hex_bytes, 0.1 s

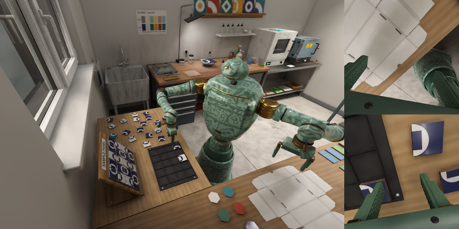R 6 802 804, 0 100 0, -35 0 94, 61. L 579 618 474, 0 100 0, -77 0 64, 110. Base. Camera 847, 1 59 81, 100 -2 0

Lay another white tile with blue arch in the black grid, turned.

865909800800800800729800800800800800800000800800800
